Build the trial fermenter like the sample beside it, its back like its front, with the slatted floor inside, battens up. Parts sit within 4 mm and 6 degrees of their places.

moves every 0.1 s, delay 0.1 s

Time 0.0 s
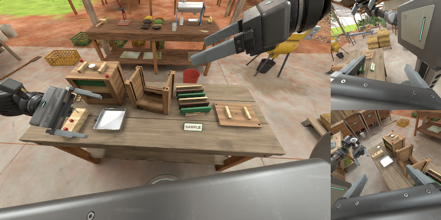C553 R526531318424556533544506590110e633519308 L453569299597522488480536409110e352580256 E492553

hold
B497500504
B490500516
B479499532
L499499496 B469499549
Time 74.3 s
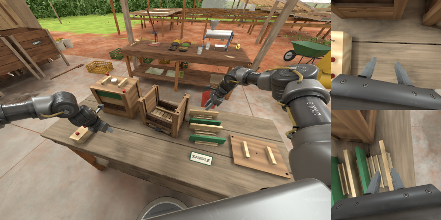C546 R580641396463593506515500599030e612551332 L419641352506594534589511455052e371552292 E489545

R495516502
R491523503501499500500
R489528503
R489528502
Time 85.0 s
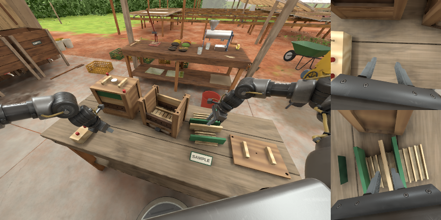C546 R574642363467594505515500599030e634550317 L419641352506594534589511455052e372552292 E489545

R490529502
R490529502
R492523501
R494517501
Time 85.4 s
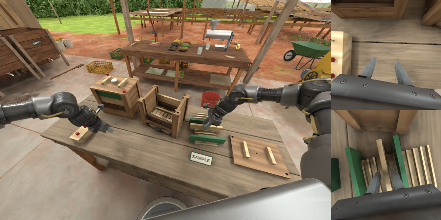C546 R571653364467594505514499599030e630556320 L419641352506594534589511455052e372552292 E489545

R496509500
R498504499
hold
hold
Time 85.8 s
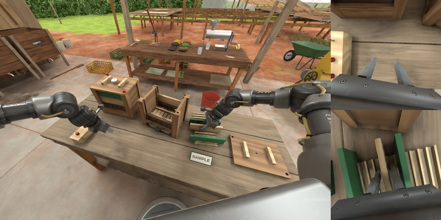C546 R569658364467594505514499599030e628559322 L419641352506594534589511455052e372552292 E489545

R500500500500500500470
hold
hold
hold
hold
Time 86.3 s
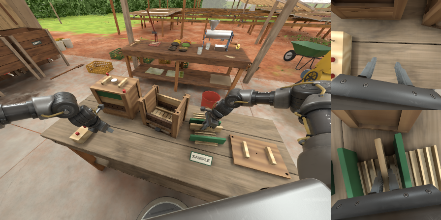C546 R569658364467594505514499599014e628559322 L419641352506594534589511455052e372552292 E489545

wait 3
R500493500
R500485500
R500471500
R500459499
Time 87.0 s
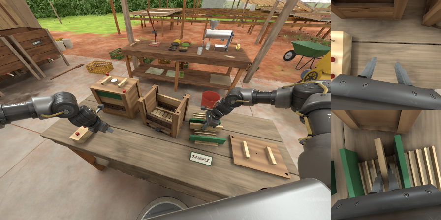C546 R569655364467594506514499599014e628557321 L419641352506594534589511455052e371552292 E489545

R500447499e506470493
R500442498500501499500e507466492
R500441496499502499500
R499440496499503499500
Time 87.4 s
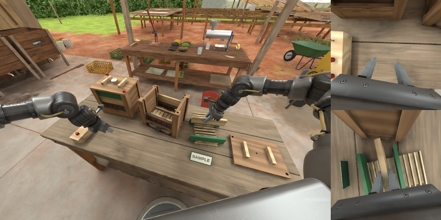C546 R569636364467594506515499599014e631547318 L419641352506594534589511455052e371552292 E489545

R498441494499504499500
R494441494500504499500
R489441494500505499500
R483443495499505498500e488468500
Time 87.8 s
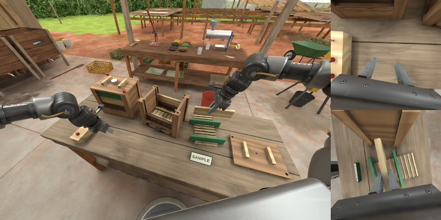C546 R568613362468595507520499598014e633536314 L419642352506594534589511455052e371552292 E489545

R474446497499506498500e480466505
R466452499499506498500e474467509
R457461501499506499500e466471515
R450470503499506499500e459474518
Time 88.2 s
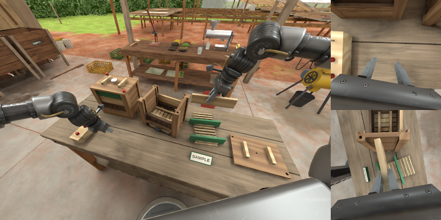C546 R559591361471595509528499596014e627523316 L419641352506594534589511455052e371552292 E489545

R445481505500506499500
R442488506500506499500
R442495507499505499500
R442500508499505499500
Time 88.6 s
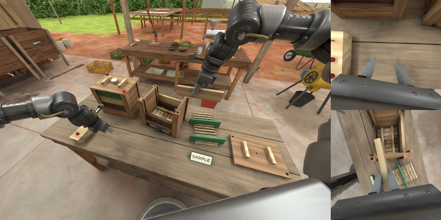C546 R538582363474596511536499593014e609514324 L419641352506594534589511455052e371552292 E489545

R442505509500505499500
R442509509500505499500
R443512509500504499500
R445516508500504500500e444505510
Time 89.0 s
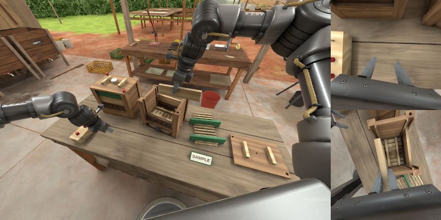C546 R514583366476597511542500591014e586513332 L419641352506594534589511455052e371552292 E489545

R450520507500503500500
R459523506501503500500
R474521503
R487517502
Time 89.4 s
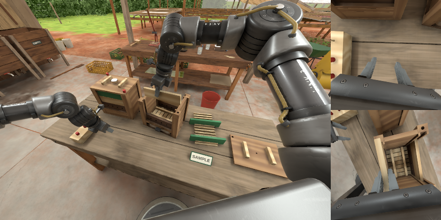C546 R494591370478597512546500589014e566517336 L419641352506594534589511455052e372552292 E489545

R497509501500500500500
hold
hold
hold
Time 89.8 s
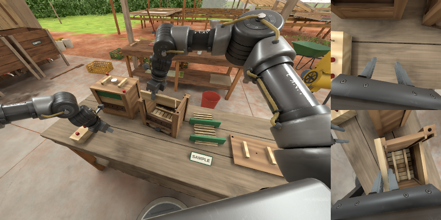C546 R491596370478597512547500588014e562520337 L419641352506594534589511455052e371552292 E489545

hold
R501503499
R501507499
R501510499
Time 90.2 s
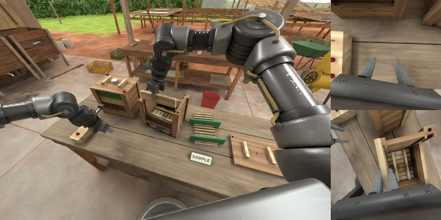C546 R491596370478597512547499588014e562520337 L419641352506594534589511455052e372552292 E489545

R500511500500500501500
R499510501
R498508501
R498506501501500501500
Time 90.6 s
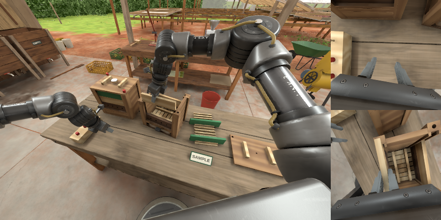C546 R491601370477597512547500588014e563523338 L419641352506594534589511455052e372552292 E489545

R499507500502500502500
R500508499502500504500
R501510499502500504500
R501512500501500504500
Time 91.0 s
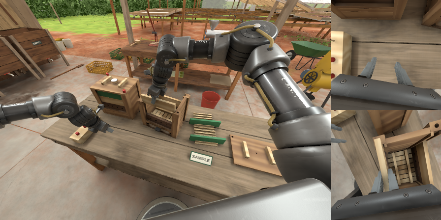C546 R490604370475596514547499588014e564525339 L419641352506594534589511455052e371552292 E489545

R501516499501500504500
R501524499
R501532499
R500538500
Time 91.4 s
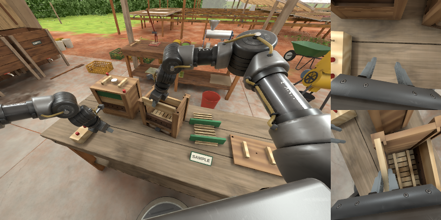C546 R491610370470594516547500588014e569531340 L419641352506594534589511455052e371552292 E489545

R500538500
R500530500
R501521499
R500512500
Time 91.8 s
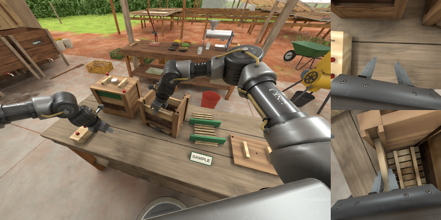C546 R491625370470594515547500588014e568541342 L419641352506594534589511455052e372552292 E489545

R500509499500500500516
hold
hold
hold
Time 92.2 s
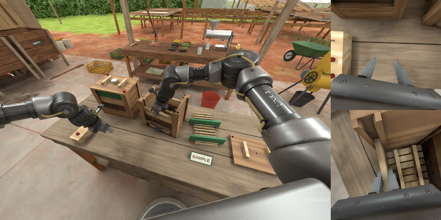C546 R491629370470594516547500588022e568543343 L419641352506594534589511455052e372552292 E489545

hold
hold
R500493500
R500484500
R500469500
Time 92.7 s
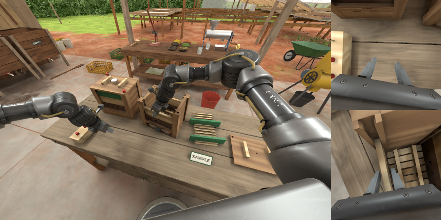C546 R491627370470594516547500588030e568543343 L419641352506594534589511455052e372552292 E489545

R500457499
R500447499e502462492
R502444499
R509445499
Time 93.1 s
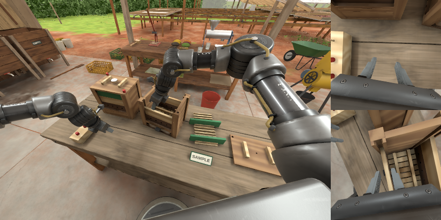C546 R491610370470594516547500588030e569532341 L419641352506594534589511455052e372552292 E489545

R519452499500499500500
R536464499500498500500
R550476499500497500500
R558490498500496500500
